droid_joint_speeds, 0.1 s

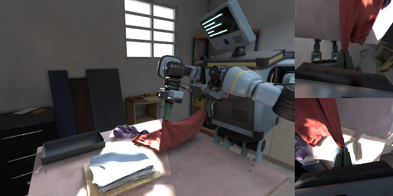R joints 116 10 -101 74 95 -80 -112, 558 -20 1100, 22 0 -98, 8 100 2, 3. L joints 93 20 -74 126 91 -85 104, 272 -23 1089, -9 -33 -94, -1 -94 34, 4. Torso joints 500. Base. Camera 976 463 1330, -54 -82 -22, -83 55 -2

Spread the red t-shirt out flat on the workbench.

[0.00, 0.05, 0.00, 0.03, -0.01, -0.01, -0.01, 0.95, 0.00, -0.06, -0.02, -0.03, -0.02, 0.01, 0.02, 0.99, 0.000, -0.008, 0.024, -0.01]
